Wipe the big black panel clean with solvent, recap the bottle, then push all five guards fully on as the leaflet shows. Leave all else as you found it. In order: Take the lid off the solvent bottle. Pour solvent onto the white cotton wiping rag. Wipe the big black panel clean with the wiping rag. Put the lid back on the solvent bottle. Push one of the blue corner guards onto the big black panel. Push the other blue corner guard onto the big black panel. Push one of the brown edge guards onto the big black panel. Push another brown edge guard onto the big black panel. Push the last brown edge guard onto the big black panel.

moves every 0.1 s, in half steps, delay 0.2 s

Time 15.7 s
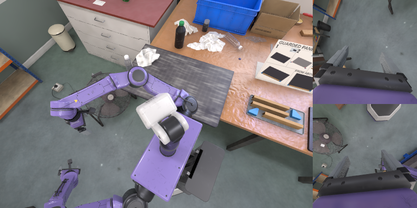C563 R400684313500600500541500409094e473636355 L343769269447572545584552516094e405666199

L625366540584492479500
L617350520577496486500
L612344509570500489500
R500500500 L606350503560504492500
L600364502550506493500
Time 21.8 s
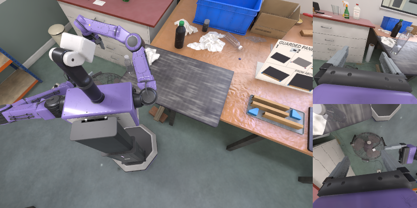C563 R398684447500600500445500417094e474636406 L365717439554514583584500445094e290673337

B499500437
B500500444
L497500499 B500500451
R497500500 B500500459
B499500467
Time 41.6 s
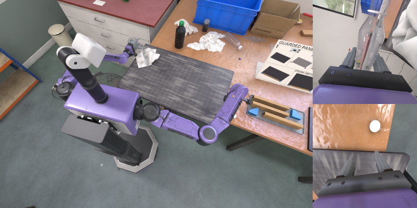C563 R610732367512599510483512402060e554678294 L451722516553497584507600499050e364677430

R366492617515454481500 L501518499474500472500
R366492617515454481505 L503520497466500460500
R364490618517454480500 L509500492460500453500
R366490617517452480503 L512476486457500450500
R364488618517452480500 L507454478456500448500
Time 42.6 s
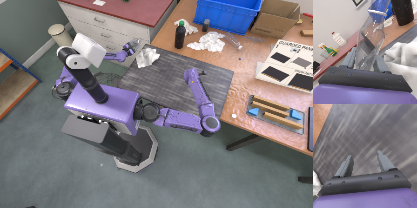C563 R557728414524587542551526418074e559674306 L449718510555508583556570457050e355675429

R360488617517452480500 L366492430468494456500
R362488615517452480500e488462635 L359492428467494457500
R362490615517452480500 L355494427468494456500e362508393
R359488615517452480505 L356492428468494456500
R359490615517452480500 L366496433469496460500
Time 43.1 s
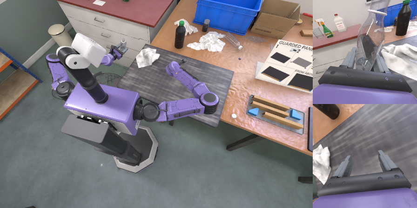C563 R526725442519577561581523446077e559663339 L420715494554512583577532445050e322674413

R359488615517452480503 L382494442473496465500
R359488615517452480500 L411498456480498475500
R359490612517454480503 L440500470487498482500
R360490611517454480500 L470500484
R368490607517456480500
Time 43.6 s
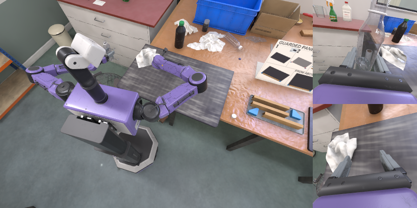C563 R496723466507568573597513479088e546660367 L397714483555514582583502444050e305674391

R381490595514460482500
R400492578511466485500
R428494555509474489500
R453496535507482493503
R475498517
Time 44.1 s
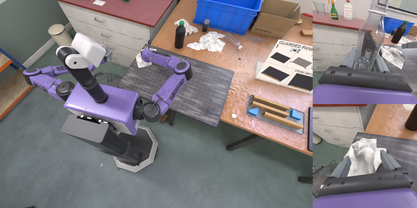C563 R473721485494561579600501506088e530661383 L395714482555514582583500444050e304674389

hold
hold
R500500500500500500503
hold
hold
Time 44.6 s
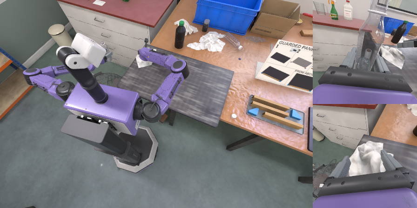C563 R470721488492559580599500510091e528661385 L395714482555514582583500444050e304674389

hold
hold
hold
hold
hold
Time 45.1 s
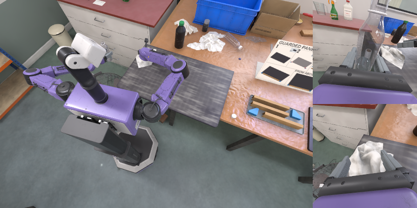C563 R470721488492560580599500510091e528661385 L395714482555514582583500444050e304674389

hold
hold
hold
hold
hold
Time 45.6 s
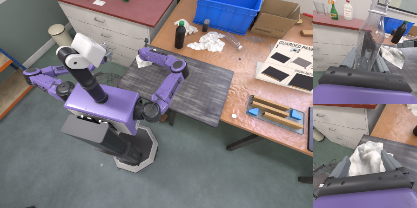C563 R470721488492560580599500510091e528661385 L395714482555514582583500444050e304674389

hold
hold
hold
hold
hold
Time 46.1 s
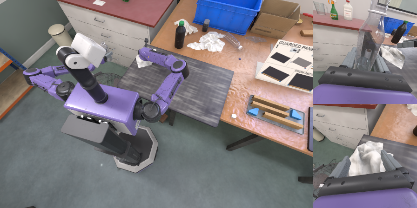C563 R470721488492560580599500510091e528661385 L395714482555514582583500444050e304674389

hold
hold
hold
hold
hold
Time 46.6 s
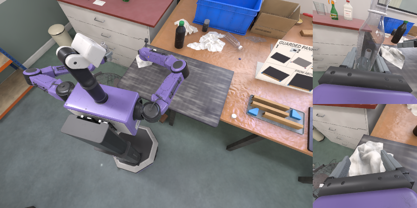C563 R470721488492560580599500510091e528661385 L395714482555514582583500444050e304674389

hold
hold
hold
hold
hold
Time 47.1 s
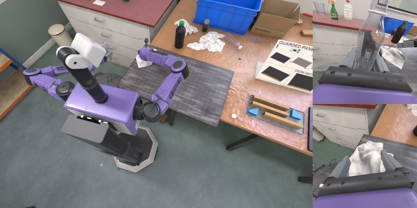C563 R470721488492560580599500510091e528661385 L395714482555514582583500444050e304674389

hold
hold
hold
hold
hold
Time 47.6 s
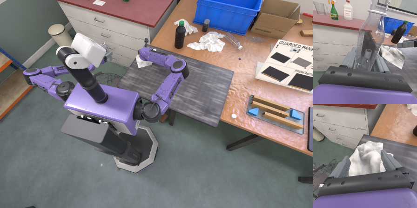C563 R470721488492560580599500510091e528661385 L395714482555514582583500444050e304674389

hold
hold
hold
hold
hold
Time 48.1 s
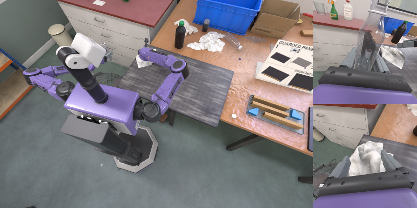C563 R470721488492560580599500510091e528661385 L395714482555514582583500444050e304674389

hold
hold
hold
hold
hold
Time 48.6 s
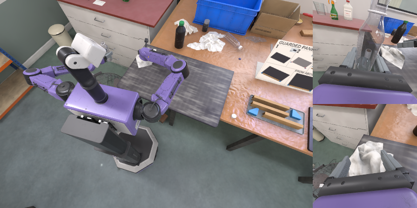C563 R470721488492560580599500510091e528661385 L395714482555514582583500444050e304674389

hold
hold
hold
hold
hold
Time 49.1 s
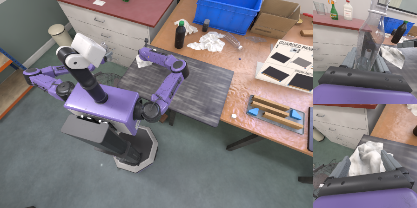C563 R470721488492560580599500510091e528661385 L395714482555514582583500444050e304674389

hold
hold
hold
hold
hold
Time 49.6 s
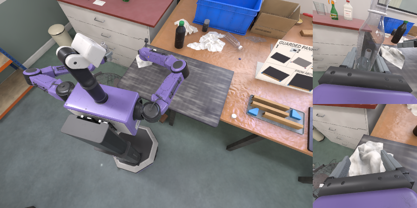C563 R470721488492560580599500510091e528661385 L395714482555514582583500444050e304674389

hold
hold
hold
hold
hold
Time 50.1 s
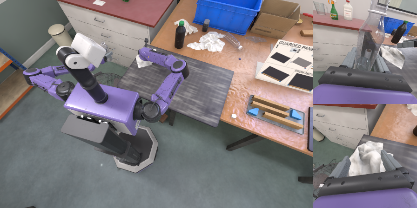C563 R470721488492560580599500510091e528661385 L395714482555514582583500444050e304674389

hold
hold
hold
hold
hold
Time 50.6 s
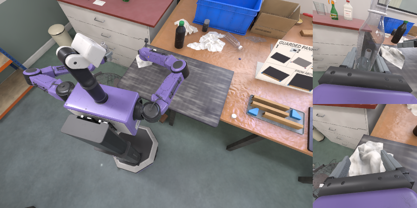C563 R470721488492560580599500510091e528661385 L395714482555514582583500444050e304674389

hold
hold
hold
hold
hold
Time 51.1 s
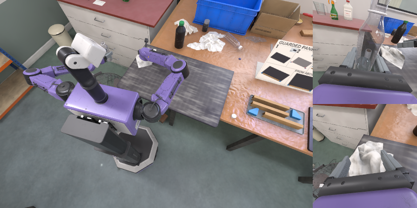C563 R470721488492560580599500510091e528661385 L395714482555514582583500444050e304674389

hold
hold
hold
hold
hold
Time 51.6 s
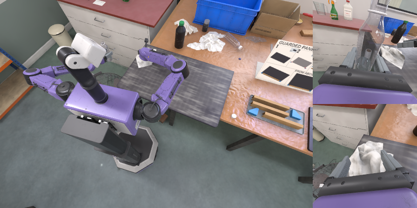C563 R470721488492560580599500510091e528661385 L395714482555514582583500444050e304674389

hold
hold
hold
hold
hold
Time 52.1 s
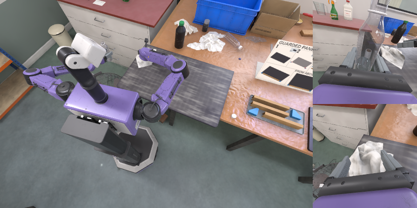C563 R470721488492560580599500510091e528661385 L395714482555514582583500444050e304674389

hold
hold
hold
hold
hold
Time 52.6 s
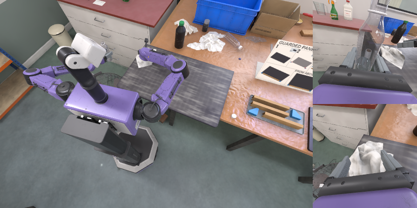C563 R470721488492560580599500510091e528661385 L395714482555514582583500444050e304674389

hold
hold
hold
hold
hold
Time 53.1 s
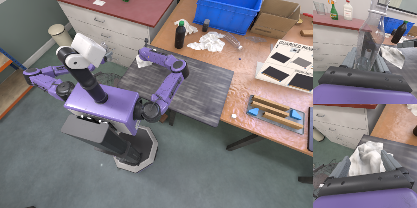C563 R470721488492560580599500510091e528661385 L395714482555514582583500444050e304674389

hold
hold
hold
hold
hold
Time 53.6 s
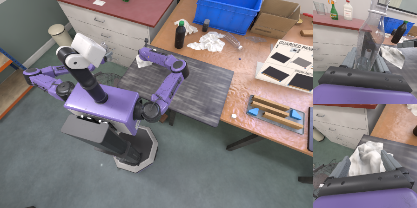C563 R470721488492560580599500510091e528661385 L395714482555514582583500444050e304674389

hold
hold
hold
hold
hold
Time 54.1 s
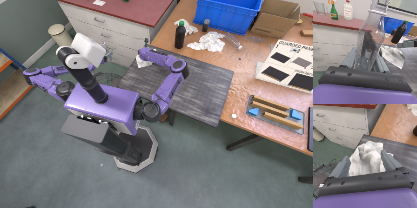C563 R470721488492560580599500510091e528661385 L395714482555514582583500444050e304674389

hold
hold
R500524506
R499548514
R499570520
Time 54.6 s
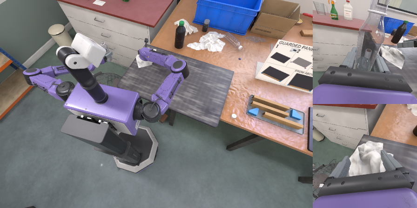C563 R470721488492560580599500510091e528661385 L395714482555514582583500444050e304674389

R500574521
R501568516
R501562510
R500552503
R500546500
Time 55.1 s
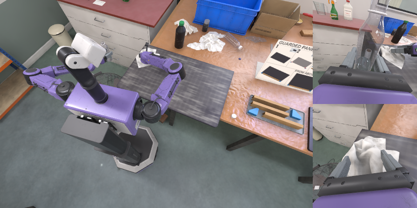C563 R470736492492560580599500510091e524671388 L395714482555514582583500444050e304674389

R500534500
R500524500500500500497
R500512500500500500496
R501506499500500500490
R501506499500500500490
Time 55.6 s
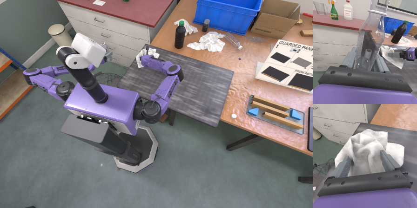C563 R470742492492559580599499510087e522675389 L395714482555514582583500444050e304674389

R500506500499500501490
R500506500499500501490
R499506499499500501490
R499506499499500501490
R499506499499500501490
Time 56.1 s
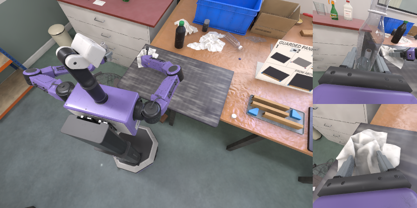C563 R470742492492559580599499510058e522676389 L395714482555514582583500444050e304674389

R500506500499500501490
R500506500499500501490
R500506500499500501490
R500506500499500501490
R500506500499500501490
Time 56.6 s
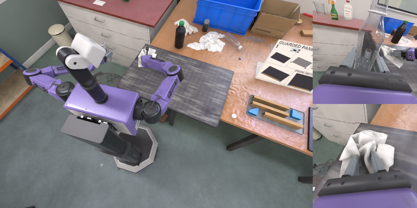C563 R470742492492559580599499510038e522676389 L395714482555514582583500444050e304674389

R500506497499500501490
R499506499499500501490
R499506499499500501491
R500506500499500501491
R500506500497500500495
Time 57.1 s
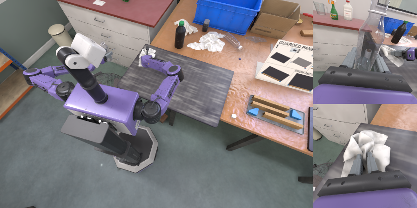C563 R470742492492559581599499510010e523676389 L395714482555514582583500444050e304674389

R500506500497500500495
hold
hold
hold
R501506499499502501490
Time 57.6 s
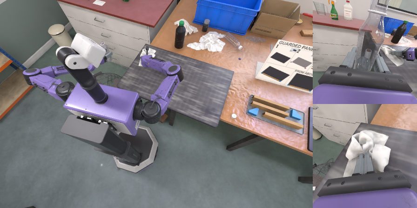C563 R469742492492559580599499510004e522675389 L395714482555514582583500444050e304674389

hold
hold
hold
hold
hold
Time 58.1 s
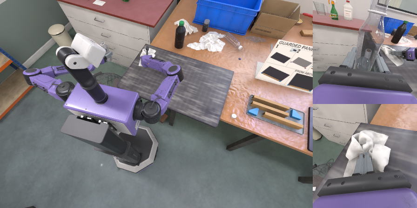C563 R470742492492559580600500510003e522676389 L395714482555514582583500444050e304674389

hold
hold
hold
hold
hold
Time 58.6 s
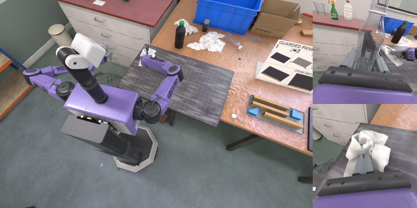C563 R470742492492559580600500510003e522676389 L395714482555514582583500444050e304674389

hold
hold
hold
hold
hold
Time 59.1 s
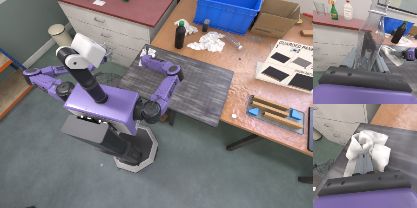C563 R470742492492559580600500510003e522676389 L395714482555514582583500444050e304674389

hold
hold
hold
hold
hold
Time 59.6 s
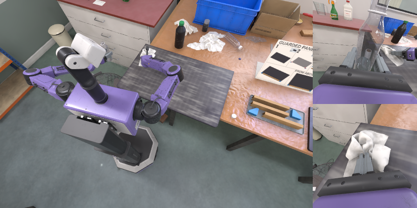C563 R470742492492559580600500510003e522676389 L395714482555514582583500444050e304674389

hold
B503500500
B514500500
B530500500
B542500500
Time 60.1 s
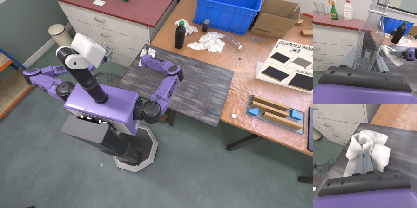C563 R470742492492559580600500510003e522676389 L395714482555514582583500444050e304674389

B543500500
B533500500
hold
hold
hold
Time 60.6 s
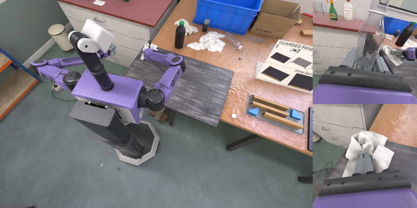C563 R474742510492560580600500510003e528675406 L400715501555514582583500444050e309674407

hold
hold
hold
hold
R500500500500500500500
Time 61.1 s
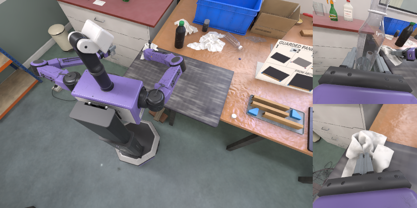C563 R474742509492559580600500510003e527675406 L400714499555514582583500444050e309674406

hold
hold
hold
hold
hold
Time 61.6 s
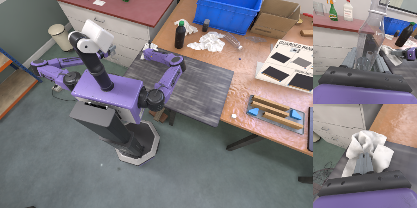C563 R474742509492559580600500510003e527675406 L400714499555514582583500444050e309674406

hold
hold
hold
hold
hold
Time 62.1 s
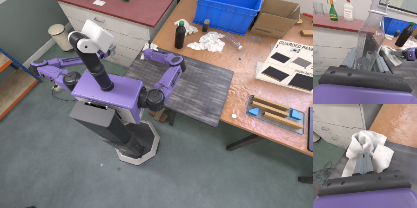C563 R474742509492559580600500510003e527675406 L400714499555514582583500444050e309674406

hold
hold
hold
R458506484500494500500
R415510469497486500500
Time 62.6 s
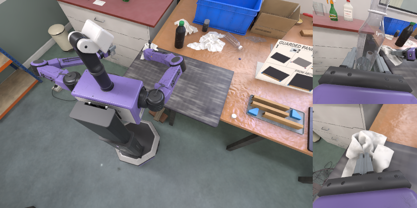C563 R474742509492559580600500510003e527675406 L400714499555514582583500444050e309674406

R377512455497480500500
R379512459496482498500
R424512499499488501500
R481512544503496503500
R527510583506502503500
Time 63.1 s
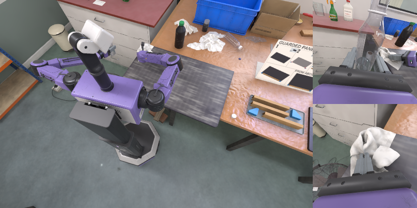C563 R455742503485560579598499519003e521676409 L400714499555514582583500444050e309674406

R546510588507506502500
R538512544503506500500
R522512483497504500500
R511512435493502498500
R508512423489500497500
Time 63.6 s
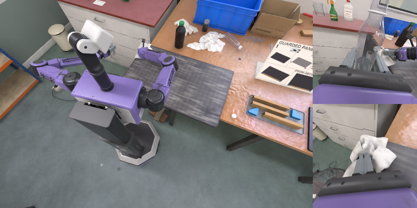C563 R460742514485557581598500518003e517679410 L400714499555514582583500444050e309674406

R511512468493502498500
R517512533500502500500
R525512596507504502500
R534512629511504501500
R534512632513506502500
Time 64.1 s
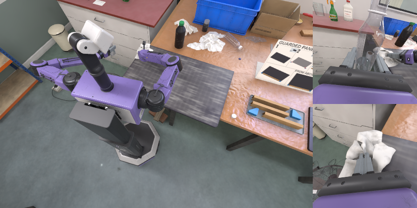C563 R462742511486558581599500516003e520678409 L400714499555514582583500444050e309674406

R539512611511506501500
R570512553506512500500
R599512493499514499500
R577512433490512498500
R519512405487502498500
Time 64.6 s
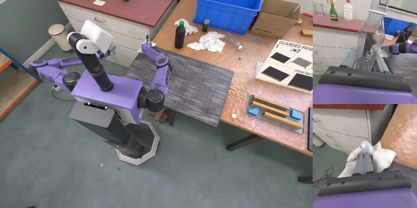C563 R472743529491552585599500511003e510683411 L399714499555514582583500444050e309674406

R439512436490490498500
R397512497497484500500
R422512566504490502500
R486512597508500503500
R568512563506510500500
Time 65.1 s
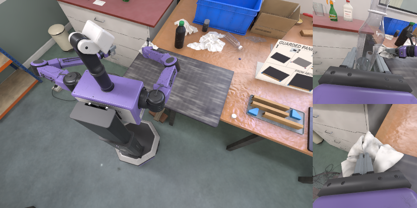C563 R465742521488555583599500515003e514681411 L400714499555514582583500444050e309674406

R609512501500516500500
R582514436493512498500
R517512406487502498500
R438512438490490498500
R397512497496484498500
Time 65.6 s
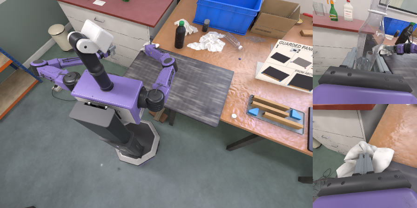C563 R477742522493554584600500509003e520680409 L400714499555514582583501444050e309674406

R425514566504488502500
R487512596508498503500
R567512561506510503500
R609512501499516501500
R582514436492512497500
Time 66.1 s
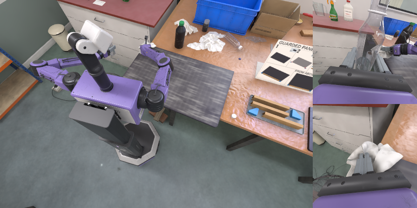C563 R467743529488552584599500514003e507684412 L399714499555514582583500444050e309674406

R517514406487502498500
R438514438490490498500
R395512498497484500500
R423514567503490500500
R486512597507500502500
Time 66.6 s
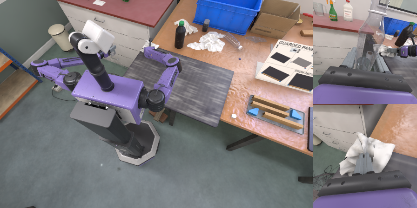C563 R470742518489555583599500513003e518680409 L400714499555514582583501444050e309674406

R567512561504510502500
R609512501500516500500
R584514435493512498500
R519514405489502499500
R438514438492490500500
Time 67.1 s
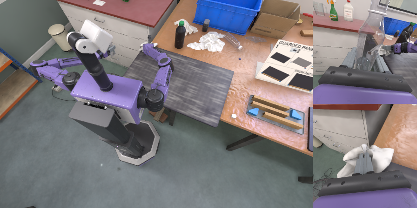C563 R476742526493553584600500509003e516682410 L400714499555514582583500444050e309674406

R395514498497484500500
R423514567503488500500
R478506601508498500500
R517470587
R519426556
